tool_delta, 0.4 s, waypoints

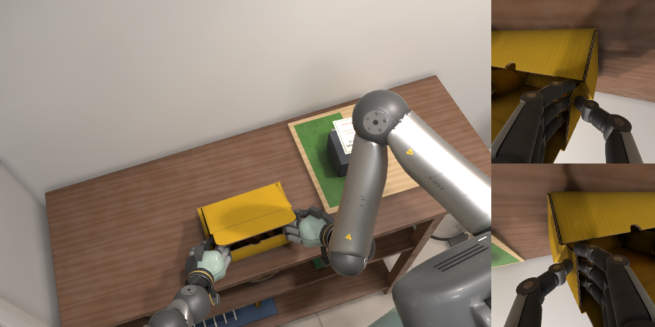R 43 1125 516, -56 59 58, -80 -20 -57, 0, tips 0 -8 144, 23 10 147, 0 8 147, -23 6 146. L -145 1126 452, 10 59 80, -98 19 -1, 0, tips 0 10 144, 23 -6 147, 0 -6 147, -23 -5 146. Base. Camera 1226, -5 86 51, 100 6 0

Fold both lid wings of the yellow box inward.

R475498493498521501500t500507498i500494497m500492497r500499500 L476498493502521498500t500493497i500507497m500506497r500501500 B500500500
